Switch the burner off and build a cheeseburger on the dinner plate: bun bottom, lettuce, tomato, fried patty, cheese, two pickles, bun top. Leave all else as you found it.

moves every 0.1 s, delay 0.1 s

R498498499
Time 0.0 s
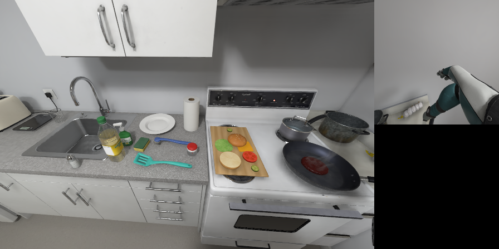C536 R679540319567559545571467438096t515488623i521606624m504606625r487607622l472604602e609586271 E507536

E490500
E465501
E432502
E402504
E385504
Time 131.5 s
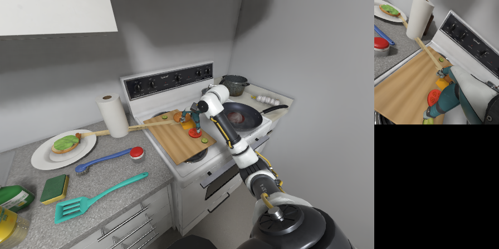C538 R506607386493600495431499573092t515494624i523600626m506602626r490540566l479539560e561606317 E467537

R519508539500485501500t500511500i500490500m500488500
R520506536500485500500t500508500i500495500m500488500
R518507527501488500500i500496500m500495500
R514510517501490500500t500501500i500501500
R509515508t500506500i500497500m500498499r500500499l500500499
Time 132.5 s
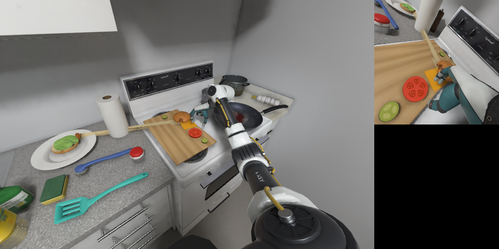C538 R517619406495600493413499550050t515516624i523581626m506582625r490540566l478539559e554596326 E467537

hold
hold
Rr500500499
R501498498
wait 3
R502499497500502500500
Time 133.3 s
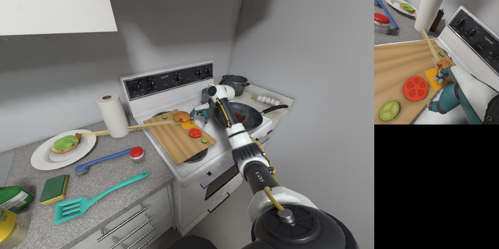C538 R518619406495600493413499550054t515512624i523581626m506582625r490540566l478539560e555597326 E467537

R503499495500505500500
R505500493500508500500
R505500493500510500500
R505500494500512500500
R504501494500513500500
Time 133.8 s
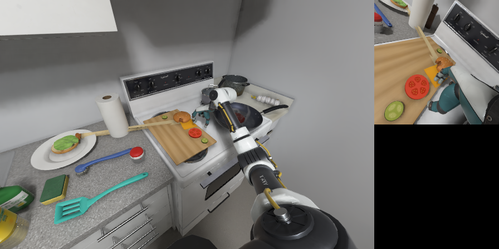C538 R520619404494600493420499560054t515512624i523581626m506582625r490540566l478539560e560599323 E467537

R503502495500514500500
R502502496501514500500
R501501497501513500500
R501501497500512500500
R500501498500511500500
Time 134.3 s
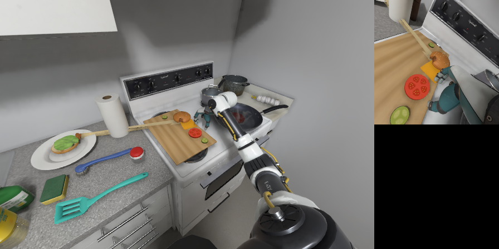C538 R521621403492600496437499577054t515512624i523581626m506582625r490540566l478539560e565602318 E467537

R499502498500509500500
R499504498500507500500
R500506498500506500500
R500509499
R500511499
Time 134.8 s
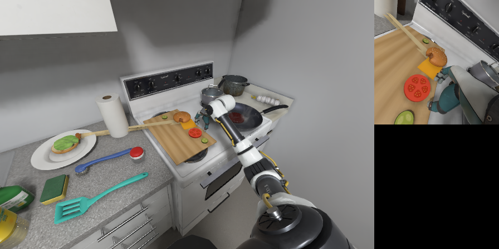C538 R521624403492600496448499585054t515512624i523581626m506582625r490540566l478539560e566605315 E467537

R500510499
R499507498
R497502497
R495500495
R494499494
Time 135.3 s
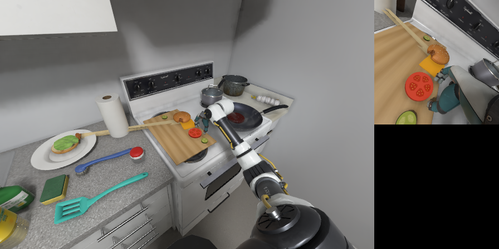C538 R521628403492600497448499586054t515512624i523581626m506582625r490540566l478539560e565607314 E467537

R493499493500499500500
R492499493
R490499492500498500500m500500501
R489499491500498500500
R488499490500497500500t501499500
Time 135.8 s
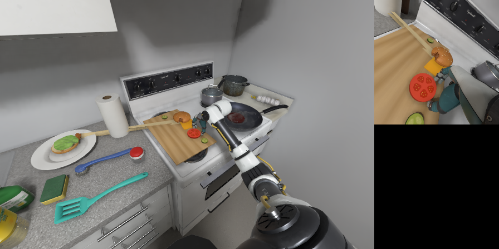C538 R517628400492600497447498585054t515512624i523581626m506582625r490540566l478539560e564609313 E467537

R487499489499496500500
R486499489499495500500
R486499490500494500500
R487500490500493500500m501501500
R489500491500493500500t500501500
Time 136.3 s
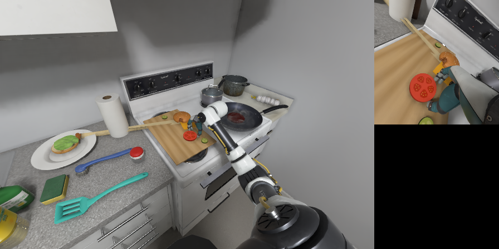C538 R511628396492600496441498581055t515511624i523581626m506581625r490540566l478539560e561611312 E467537

R490499492499492500500
R491499493499492500500
R491499494500492500500
R494499496500495500500i501501500m500501501
hold
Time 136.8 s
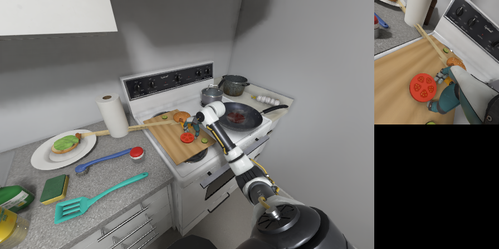C538 R506628392493600495430498572055t515512624i523581626m507581625r490540566l478539560e559612312 E467537

hold
R497499497500497500500m500502501
R495499495500494500500
R493499494499492500500i500499500
R494500494499492500500
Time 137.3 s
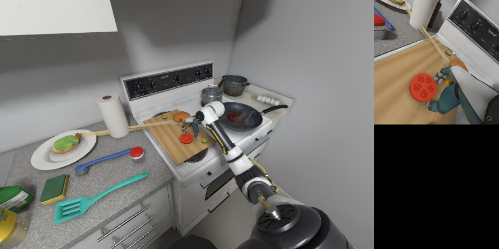C538 R505628391493600495426498567055t515512624i524582626m506582626r490540566l478539560e558612312 E467537

R494500494500491500500
R495500494500492499500m501502500
R494500494499492499500
R494500493499492500500
R494499492500492500500m500501500
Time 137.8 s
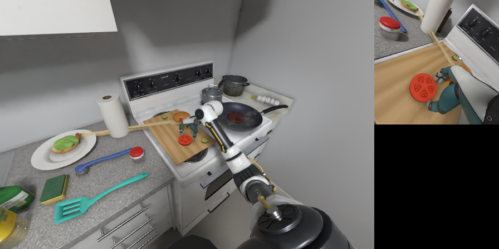C538 R502628389494600494417499556055t515512624i524582626m507582625r490540566l478539560e556612313 E467537

R494499492500492500500
R493499490499492500500i499500500
R493499489499492500500
R493499487500492500500m500500501
R493499485500492500500
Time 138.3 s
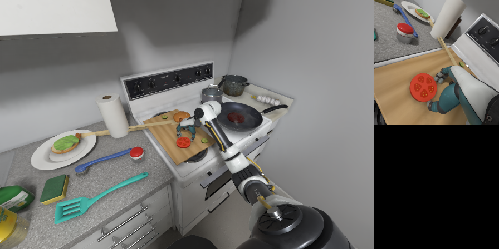C538 R499628384495600493410499544055t515512624i523582626m506583625r490540566l478539560e555612313 E467537

R493499482500492499500
R493500479500493499500
R494500479500494500500m500499500
R494500479499495500500i501500500
R495500480499496500500
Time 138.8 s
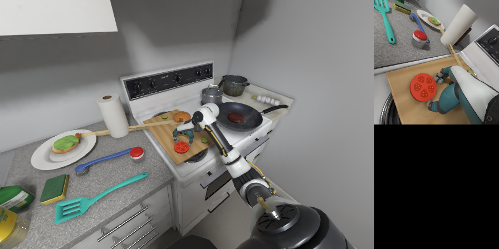C538 R496628376496600493406498533055t515512624i523582626m506582625r490540566l478539560e556614311 E467537

R495499481
R496499482500498499500
R497499483500498499500m501501500
R497499484
R497499485499499500500
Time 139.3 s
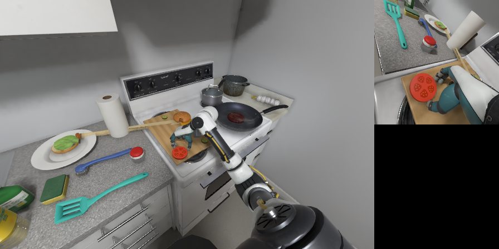C538 R494628367497600493404499528055t515512624i524582626m506581625r490540566l478539560e558616308 E467537

R497499486m500501501
R497499487500499500500
R498499488
R498500488
R498500490
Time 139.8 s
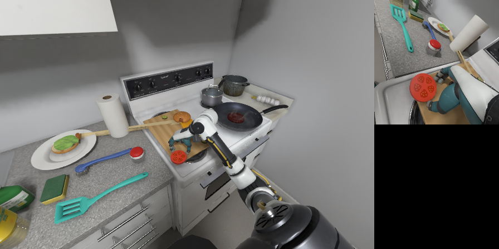C538 R493628361496600492404498527055t515512624i524582626m506582626r490540566l478539560e561618305 E467537

R498500491
R498500492
R498500492
R499500493
R499500494
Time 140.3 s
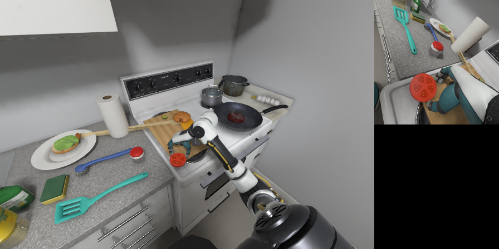C538 R492628357496600493404498528055t515512624i524582626m506582626r490540566l478539560e562619303 E467537

Rm501500500
hold
Rm500499500
Rm500499500
hold
R499499499t500487500i500512500m500513500
R499498499t500479499i500515500m500520500
R499497497500498500500t500478498i500513499m500522499
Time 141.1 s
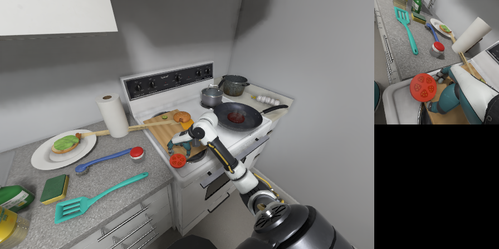C538 R492628356496600492404499527067t515506625i524589626m507587625r490540566l478539560e562619302 E467537

R498497493500497500500t500492499m500516498
R497497489500496499500t500501501i500502500m500502500
R497497487501496499500t500504501m500495501
R497497488501495500500t500503501m500493501
R497498489501495500500
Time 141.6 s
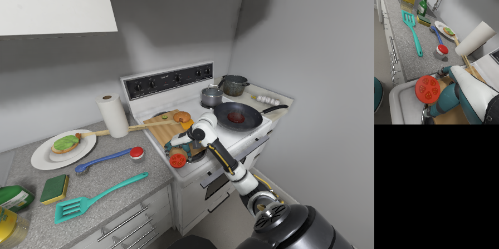C538 R492627352497600493402499522090t515494624i524598625m507601625r490540566l478539560e562620301 E467537

R497499491500495500500m500498500
R498500492500496500500
R498502494500497500500
R499504496
R499505497
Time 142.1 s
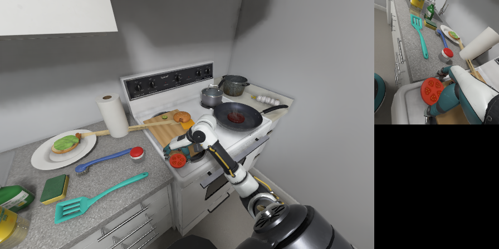C538 R491628348498600493401499515088t515495625i524598625m507599625r490540566l478539560e562621300 E467537

R499505498
R499503499
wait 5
R499499499
hold
hold
hold
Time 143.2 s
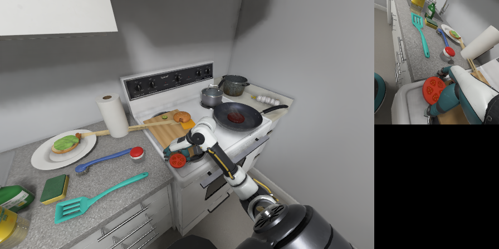C538 R491630348498600493401499515088t515495625i524598625m507599625r490540566l478539560e561622299 E467537

R499500499
Rt500505500i500494500m500494500
R499500499t500503500i499499500m500499500
Rt500503500i499499500m500498500r500500499l501500498
Rt500503500i500496500m500495500r500500501l501500500
Ri500496500m500495500r500500501
Rt500503500i500496500m500495500r500500501
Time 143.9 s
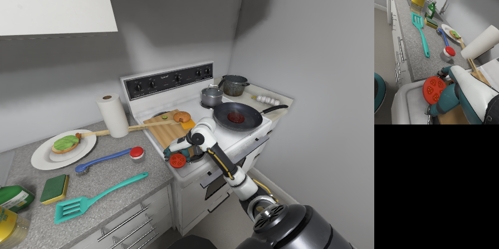C538 R491631348498600493401499515080t515499625i523595626m506595625r490540565l479539559e561622298 E467537

Rt500503500i500496500m500497500
Rt500503500
Rt500503500m500498500
Ri500499500m500498500r500500499l500500499
Rm500498500r500500497l500500498
R499497499t500503500i500498500m500498500l500500497
R499496499m500498500r500500497
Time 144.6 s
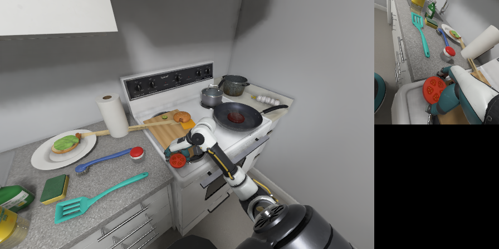C538 R491631348498600493401499515071t515503625i524590625m506589625r490540565l479539559e561622298 E467537

R499494499r500501498l500501498
R499493499t500503500i500498500m500498500
R499492500m500498500
R499491500
R500490501t500504500i500497500m500498500
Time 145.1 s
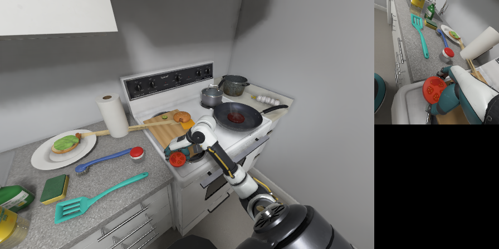C538 R491628348498600493401499515069t515504624i524589625m506587625r490541562l479540556e561621300 E467537

R500489501
R500489502m500498500r500500499
R499489503
R500490503t500502500r499500500
R500491503r500500501l500500501
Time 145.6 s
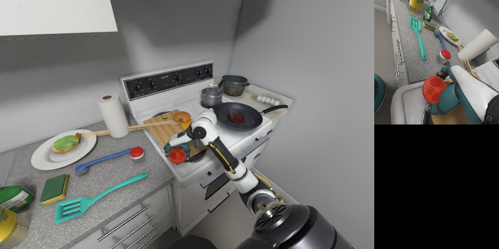C538 R491624350498600493401499515067t515504624i524588625m506586626r490541561l479540556e561619303 E467537

Rr500500502
R499496500t500502500
R499498499l501499501
Rr500500501
hold
R499496499r500500501l500500501
R499489499e502490500
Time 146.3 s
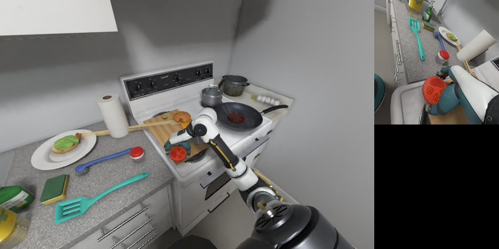C538 R491622351498600493401499515068t515503624i524588625m506586626r490541564l479539558e561618304 E467537

R499480499501500500500e501482499
R500476499e500477497
R500481498e500480496
R499490498r500500501e500487497
R499497499
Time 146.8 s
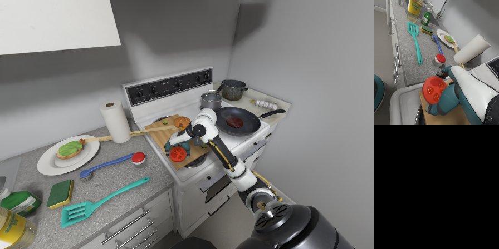C537 R490622353498600494401499515068t515503624i524588625m506586626r490541565l479539559e559619306 E467537

hold
hold
hold
hold
hold
B501501507
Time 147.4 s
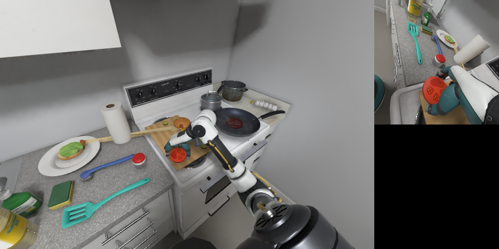C537 R490623353498600493401499515068t515503624i524588625m506586626r490541565l479539559e559619305 E467537

B503502518
B505505530
B507507541
B508509551
B509510560
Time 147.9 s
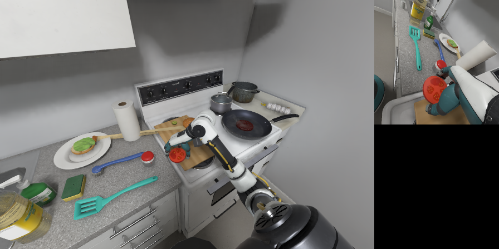C537 R489623353498600494401498515068t515503624i524588625m506586626r490541565l479539559e558619305 E467537

B511511568
B511512571
B512513574
B512514578
B512513577
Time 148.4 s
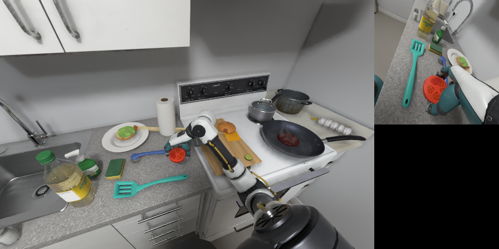C537 R490623352498600493401499515068t515503624i524588625m506586626r490541565l479539559e559619305 E467537

B511512572
R500498498500500500500 B511512569
R501498498 B510511563
B509509554
B507507544
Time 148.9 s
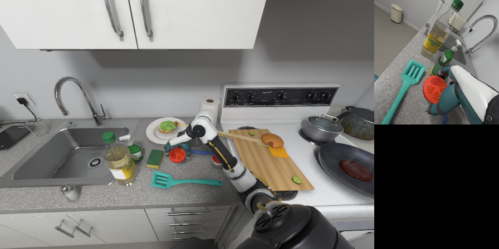C537 R490623352498600493401499515068t515503624i524588625m506586626r490541565l479539559e559619305 E467537

B505506533
B504504522
B502502510
hold
hold
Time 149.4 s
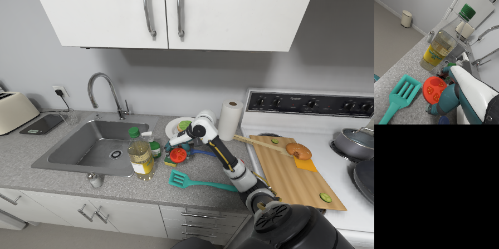C537 R490623352498600493401499515068t515503624i524588625m506586626r490541565l479539559e560618305 E467537

hold
hold
hold
R499499506500504500500
R499499514499508501500
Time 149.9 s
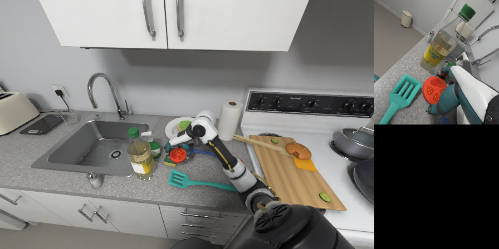C537 R490623352498600493401499515068t515503624i524588625m506586626r490541565l479539559e559619305 E467537

R500498523498512501500
R502497530498515501500
R505495535499517500500
R509493539499518500500
R513490540499518500500
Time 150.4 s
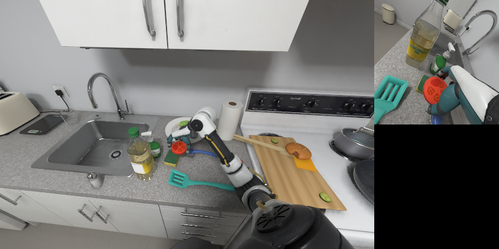C537 R491622365495599491407499536068t515503624i524588625m506586626r490541565l479539559e556617309 E467537

R517487541499518500500
R519485541499518500500
R520485540500518500500
R520487538500518500500
R517490535501518500500
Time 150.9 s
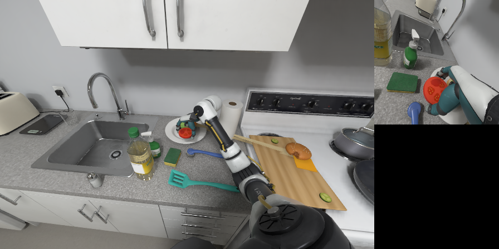C537 R499617386492599490422500563068t515503624i524588625m506586626r490541565l479539559e555610316 E467537

R511495533501518501500
R504502529501518501500
R495510525501518500500
R489515522501518499500
R486516520501519499500
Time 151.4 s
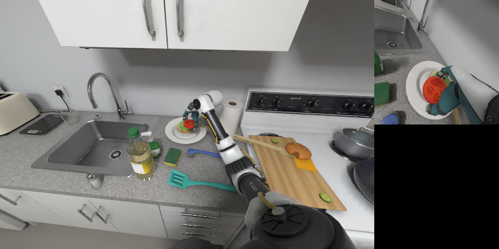C537 R504617403488599493446499584068t515503624i524588625m506586626r490541565l479539559e547607321 E467537

R486515519501519499500
R489512518500518499500
R492509518500518499500
R495506519500518499500
R497504519500518499500
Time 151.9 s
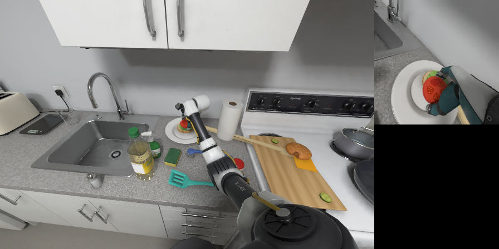C537 R498625414487599497476500597068t515503624i524588625m506586626r490541565l479539559e531608321 E467537

R498502519500518500500
R499501519500518500500
R500500518501518499500
R501500517501517499500
R500505514502514499500
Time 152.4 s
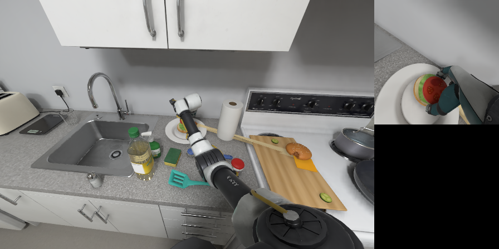C537 R498627425487599500507501600068t515503624i524588625m506586626r490541565l479539559e520600325 E467537

R500511510502511499500
R499517504
R500518500501503500500
R500516499
R500512498i500499500
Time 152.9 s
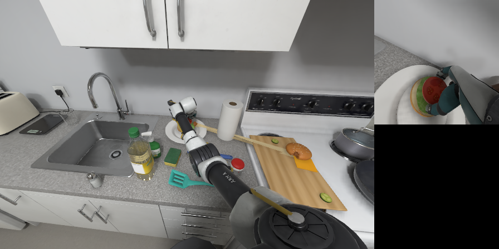C537 R498634430488599503523499597068t515503624i524588625m506586626r490541565l479539559e516597326 E467537

R500505498t500501500i499500500m500501500
Rt500498500i500503500m500505500l500500501
Rt500497500i500505500m500507500r500500501
Ri500504500
Rt501498500
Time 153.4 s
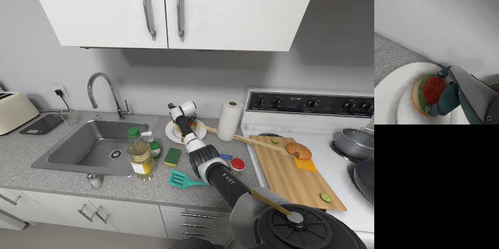C537 R498637430488599504524499597074t514502624i524591625m506590626r490541566l479539559e516598326 E467537

Rt501495500i500505500m500505500
Rt500495500i500505500m500506500
Rt500496500
hold
R500497498
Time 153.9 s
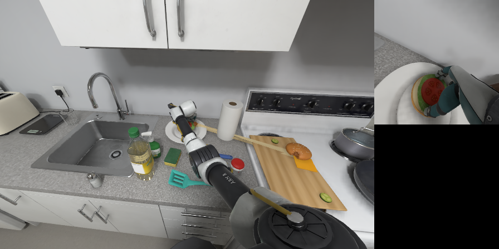C537 R498637430488599504524499597086t515496624i524598625m506598626r490541566l479539560e516597326 E467537

R500491498
R500484498
R501475496
R502471492
R504472489
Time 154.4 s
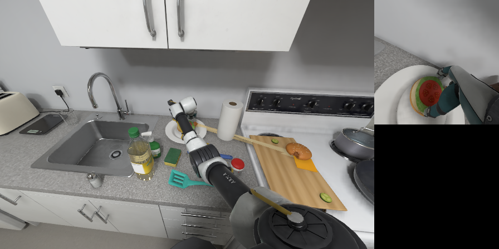C537 R498631429488599504524499597088t515495624i524598625m506599626r490541566l479539560e516597326 E467537

R505477487
R504486490
hold
hold
hold
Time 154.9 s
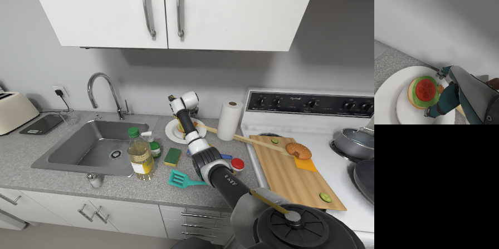C537 R500624426488599504524499597088t515495624i524598625m506599626r490541566l479539560e518600325 E467537

hold
hold
hold
R499497498
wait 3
R502490495500500501500t500495500i500505500m500505500
R505482490499501502500t500493499m500508500
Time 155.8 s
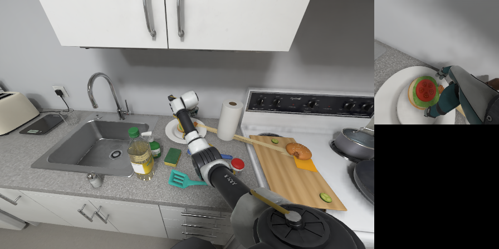C537 R500623426488599504524499597088t515495624i524598625m506599626r490541566l479539560e518600325 E467537

R512481481499503504500t500494499i500505500
R517485472498505507500i500503499
R519485464499506510500
R519481459500508513500
R520477454502509514500
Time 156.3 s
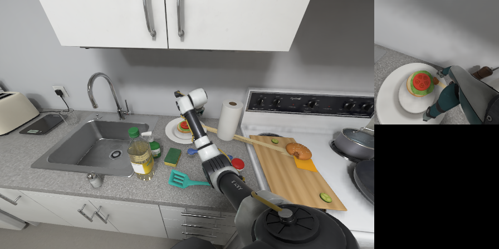C537 R506615414477597504531503595096t515488623i524605625m506606626r490541566l479539560e528606322 E467537

R520475452504510513500
R519475453507510511500
R518477454508510510500
R512481457507507507500
R505485461505504505500
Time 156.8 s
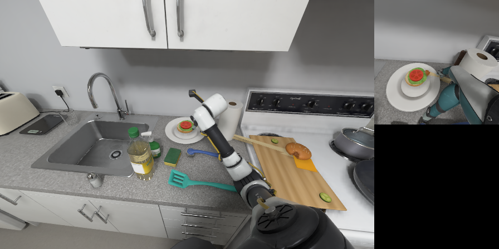C537 R516604392460589520546501589096t515488623i524605624m506606626r490541566l479539560e556614312 E467537

R498489466502501504500
R495493473
R495496484
R497498494
hold
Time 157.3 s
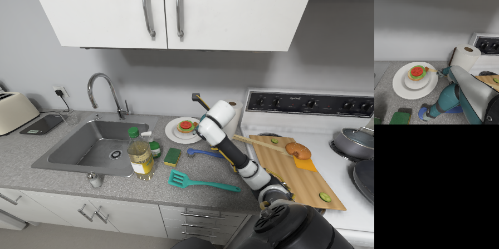C537 R516600379457587524548500588096t515488623i524605624m506606626r490541566l479539560e570613306 E467537

hold
hold
hold
hold
R497498500
hold
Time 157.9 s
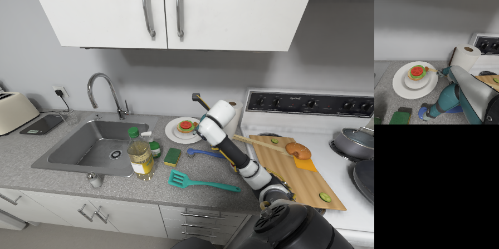C537 R516600379457587524548500588096t515488623i524605624m506606626r490541566l479539560e570612306 E467537

hold
hold
Ri499500500m500499500
Ri497500500m499482499
Ri494500500m498456487
Ri493500499m499444463
